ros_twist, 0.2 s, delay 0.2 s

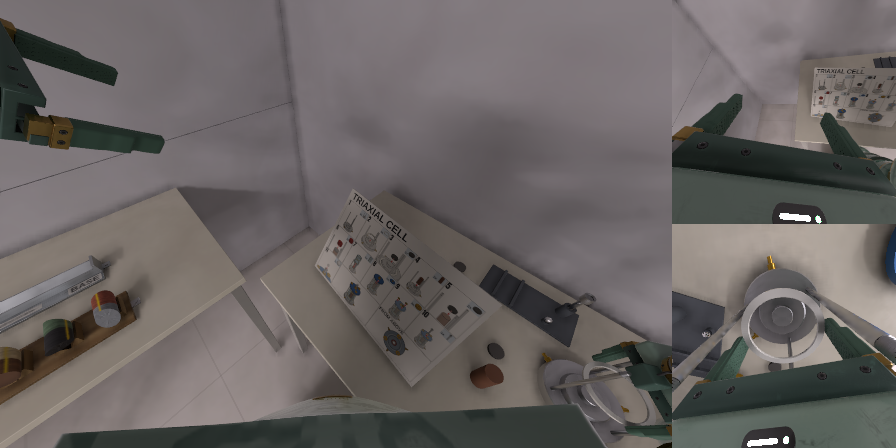R 140 -558 967, -1 0 -100, -96 29 1, 107. L 396 230 1412, 69 -45 -57, -71 -59 -39, 110. Base. Camera 108 -4 1511, 68 -3 -73, -4 -100 0

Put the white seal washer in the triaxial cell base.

right_twist: {linear: {x: 0.002, y: 0.000, z: -0.084}, angular: {x: 0.00, y: 0.00, z: 0.00}}
right_gripper: {position: 0.097}
left_twist: {linear: {x: 0.000, y: 0.000, z: 0.000}, angular: {x: 0.00, y: 0.00, z: 0.00}}
left_gripper: {position: 0.110}
cmd_vel: {linear: {x: 0.000, y: 0.000}, angular: {z: 0.00}}
